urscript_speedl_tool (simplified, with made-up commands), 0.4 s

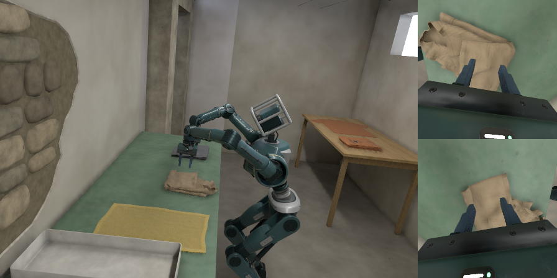R -53 702 1848, -8 100 0, 100 8 -6, 51. L -69 702 1626, -8 100 0, -100 -8 5, 48. Base. Camera 866, 3 31 95, 100 -10 0

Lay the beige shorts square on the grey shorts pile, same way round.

right: speedl(in_tool([0.011, 0.098, 0.017, 0.06, 0.00, 0.00]), a=5)
right: rq_move(136)
left: speedl(in_tool([-0.008, -0.099, 0.016, -0.05, 0.01, 0.00]), a=5)
left: rq_move(143)
set_base([0.000, 0.000, 0.000])
